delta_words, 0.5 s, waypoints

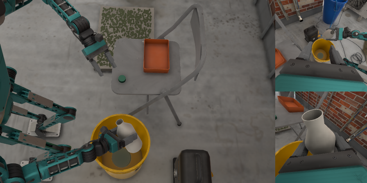R -17 1224 407, 77 33 54, 63 -49 -60, 80. L -108 1038 623, 51 57 -64, -78 0 -62, 58. Camera 1807, 2 89 45, 100 -2 0

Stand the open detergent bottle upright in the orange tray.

R left 26 up 42 away 109 tipaway 13 ccw 19 tipleft 19 close 10 L right 0
